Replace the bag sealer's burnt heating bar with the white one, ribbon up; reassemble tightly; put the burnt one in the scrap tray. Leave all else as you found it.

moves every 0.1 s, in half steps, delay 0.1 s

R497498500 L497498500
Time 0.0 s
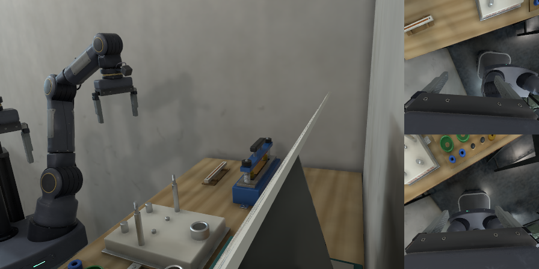C515 R384554410500600500424500435110e310519416 L431545490500600500424500435110e370520527

R497496500 L497496500
R497490500e500490500 L498488501e500490500
R498480501e500478500 L498478501e498478501
R498470501e500468500 L496470501e498468501
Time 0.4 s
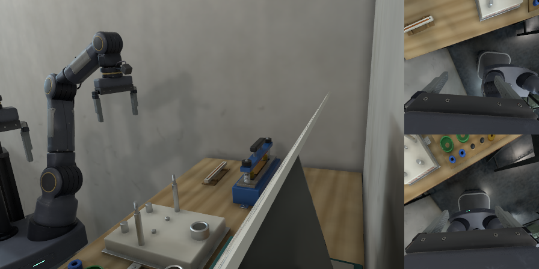C515 R384551410500600500424500435110e310517416 L431543490500600500424500435110e370517527

R498462501e500462500 L496462501e498462501
R497452500e500458500 L498452501e502458499
R497446500e503458500 L498446501e503456498
R497448500e503458500 L497448500e502456496
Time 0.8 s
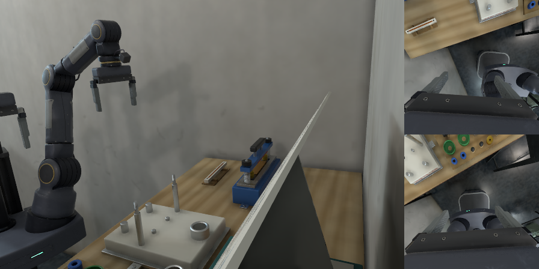C515 R384543410500600500424500435110e310511416 L431535490500600500424500435110e370511527

R496452501e501458502 L497452500e497456492
R496456501e500458500 L497456500e496456495
R498456501e500458500 L497456500e499456498
R498462501e500458500 L497460500e503462508
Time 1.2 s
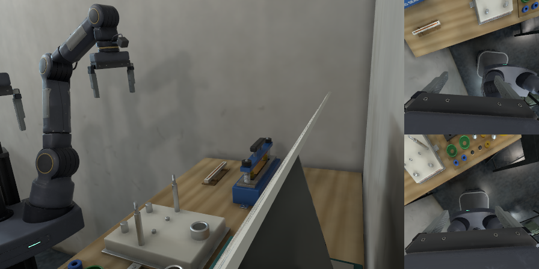C515 R384532410500600500424500435110e311499417 L431523490500600500424500435110e370499526

R497460500e500458500 L498458501e501460504
R497456500e500458500 L497456502e498456497
R497454500e500458500 L496454501e495456494
R497458500e500458500 L497458500e501458502
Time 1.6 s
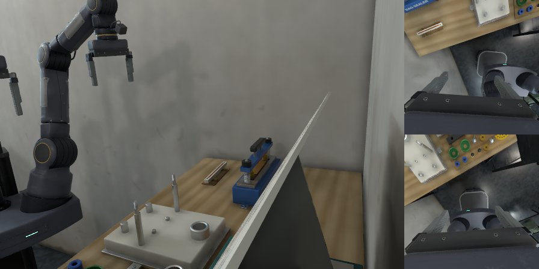C515 R384523410500600500424500435110e311490417 L431514490500600500424500435110e370490525

R497456500e500458500 L497456500e501458502
R498456501e500458500 L497456500e500458500
R497456502e500458500 L497456500e499458498
R496456501e498458501 L497456500e500458500
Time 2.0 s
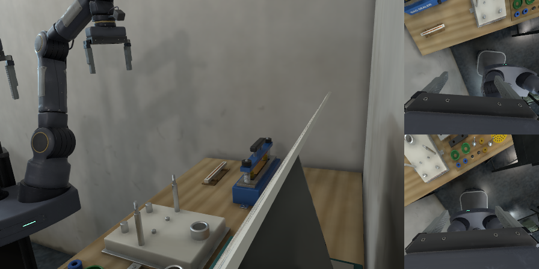C515 R384514410500600500424500435110e311483417 L431506490500600500424500435110e370483526

R497460500e497458500 L497458502e501460504
R497460500e499458498 L497458502e501460504
R497456500e500458500 L497456500e498458497
R497454500e500458500 L497456500e499456496
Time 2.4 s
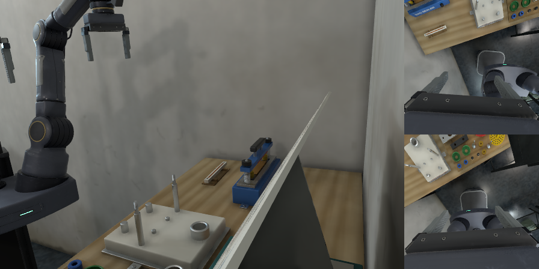C515 R384504410500600500424500435110e311471417 L431495490500600500424500435110e370471526

R497456502e500458500 L497458500e501458502
R497460502e498458501 L497460500e503460508
R497466500e496458501 L496464501e499460506
R497474500e494462499 L497472502e495464504
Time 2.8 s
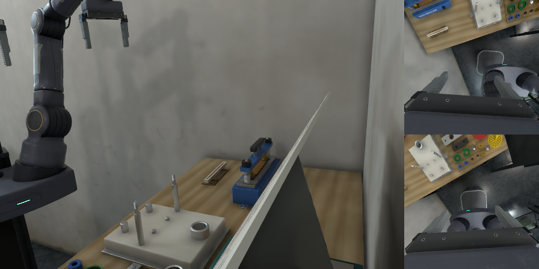C515 R384496410500600500424500435110e311464417 L431488490500600500424500435110e371464526

R497484500e496478498 L497484500e496478501
L497494500e500494500
hold
hold
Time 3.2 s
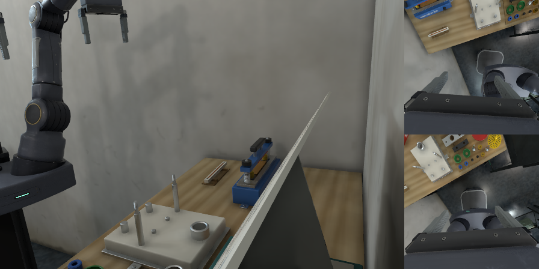C515 R384494410500600500424500435110e310459416 L431486490500600500424500435110e370459527

hold
R496498501
R489498496 L496502495500504500460
R465498479 L498520476500520500460
R442498459 L501542456500536500460
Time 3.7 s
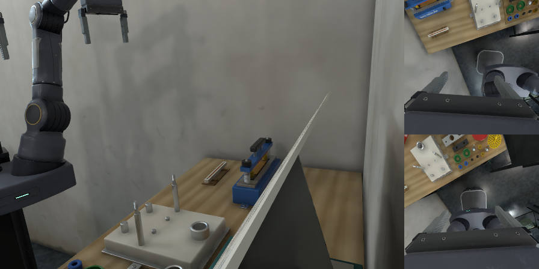C515 R383494409500600500424500435110e307459416 L431486489500600500422500437110e371460527

R424498446 L501558438499550498460
R413498439 L504568428499556498460
R410498439 L504572425500560500464
R413498439 L505572427500560500500
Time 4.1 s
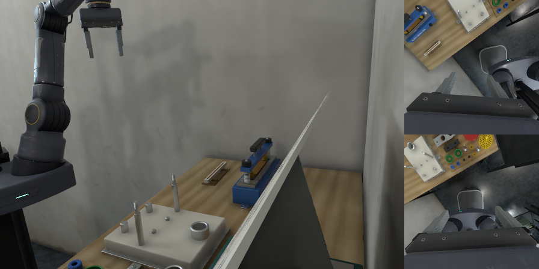C515 R369494399500600500424500435110e295458414 L432498477500600500406500465066e375460527

R416498439 L505572427499560498500
R417498441 L504574425499562498500
R430498454 L504572425498560501500
R451498467 L505572427498560501500
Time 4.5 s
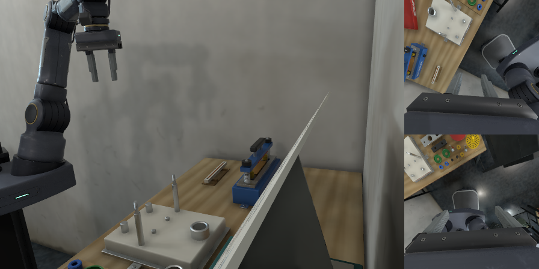C515 R349494384500600500424501435110e279459413 L434516459500600500401500516044e389460520

R476498486 L507572428499560498500
R493498498 L505572427499560498500
L505572427499560498500
L505572427497560500500
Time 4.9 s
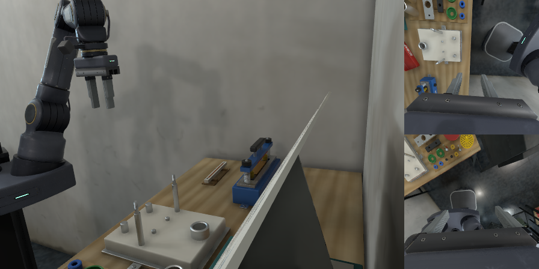C515 R344494381500600500424500435110e277459414 L435533442500600500419500558044e402463510

L505570429498558501500
L507570428500558500500
L505570427499560498500
L505566432499556498500
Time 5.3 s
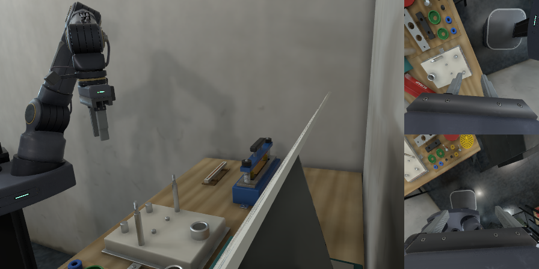C515 R344494381500600500424500435110e277459414 L437549426499600501452499588044e416470496

L505552448499542498500e545538454
L501534466497528500500
L500514484497514500500
L500502497
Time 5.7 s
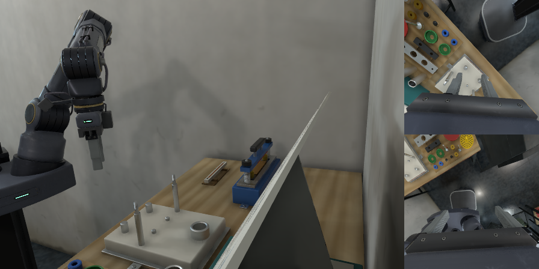C515 R344494381500600500424500435110e277459414 L437559416499600500478500598044e422476489

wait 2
R498500501
hold
L497498502
L497496502
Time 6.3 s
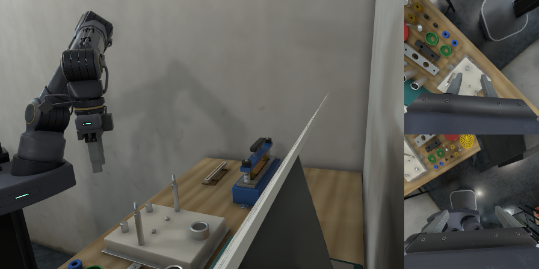C515 R344494381500600500424500435110e277459414 L438559416500600500480500598044e422476489

hold
hold
hold
B501501501
B507504506
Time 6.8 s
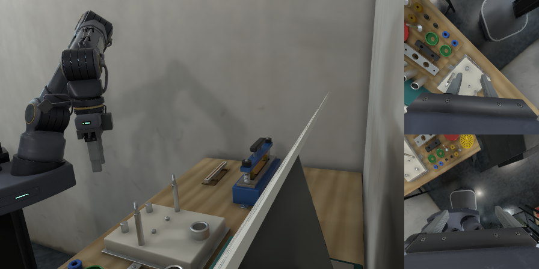C515 R344494381500600500424500435110e277459414 L437559416500600500480500598044e422476489

L500500503 B516509514
B526516522
B534522530
B542527537
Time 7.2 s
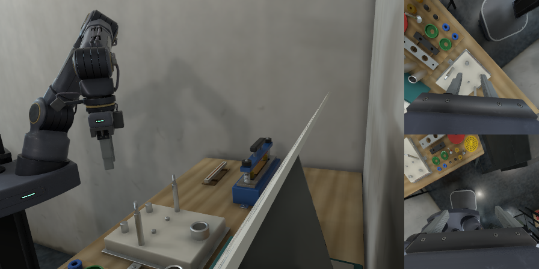C515 R354494380500600500427500432110e287459410 L446559418500600500476500597044e429476491

B547531542
B551533545
B554535548
B554536548
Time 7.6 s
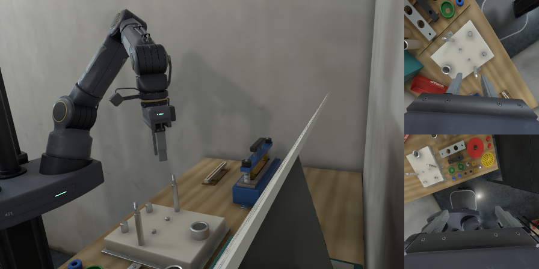C515 R390494379500600500436500423110e319459400 L476559428500600500464500593044e450476498

B554536548
B550533545
B547530542
B540525536
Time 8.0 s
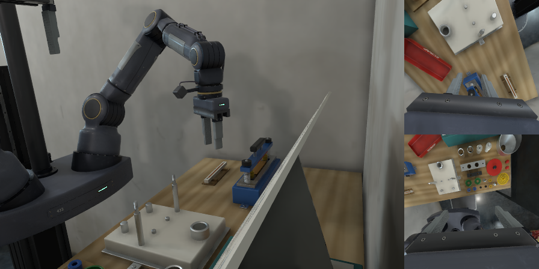C515 R435494384500600500449500414110e365459393 L512559446500600499450500586044e477476513

B532520528
B523514520
B513508511
hold
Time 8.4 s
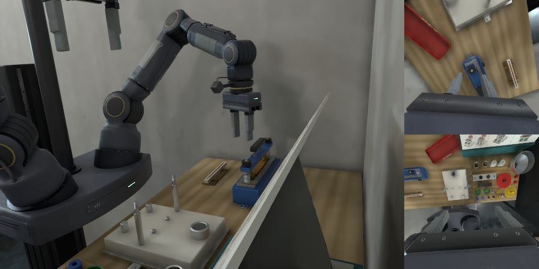C515 R457494389500600500456500410110e382459393 L529559457500600499443500582044e486476519

hold
hold
hold
hold
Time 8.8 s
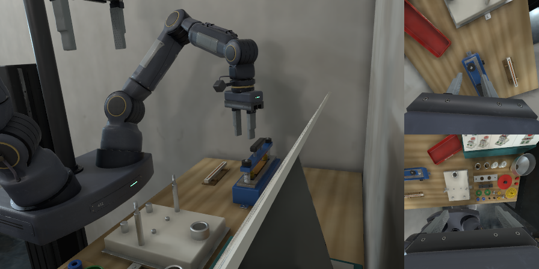C515 R456494389500600500456500410110e382459393 L529558458500600499443501582044e486476519

hold
hold
L500524500
L503552500
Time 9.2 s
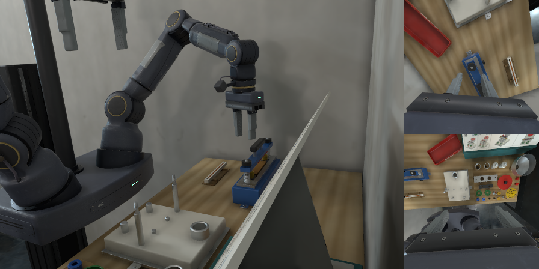C515 R457494389500600500456500410110e383459393 L529559457500600499443501582044e487476519

L504572502
L504580502
L501568502502500499500
L498550501
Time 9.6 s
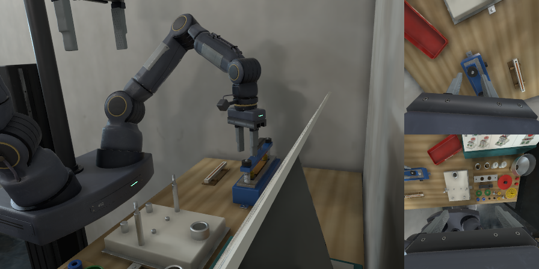C515 R457494389500600500456500410110e383459393 L530575458500600500443500582044e493482516

L497524500
hold
L498498501
hold
hold
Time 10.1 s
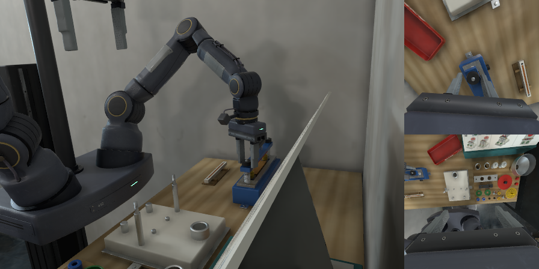C515 R457494389500600500456500410110e382459393 L530580458500600500443500582044e494483516

L498498501500500500478
hold
hold
hold
hold
